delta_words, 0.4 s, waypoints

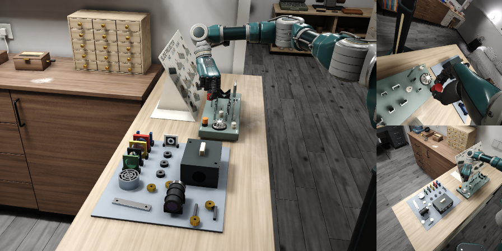R 97 543 1209, -1 100 -1, 34 -1 -94, 17, tips 16 30 124, 24 60 126, 6 64 125, -10 43 56, -22 42 51. Base. Camera 695, 1 49 87, 100 -2 0

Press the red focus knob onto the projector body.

R right 73 down 10 away 107 cw 20 tipright 1 close 14t502517495i499492497m501492497r500500500l500500500
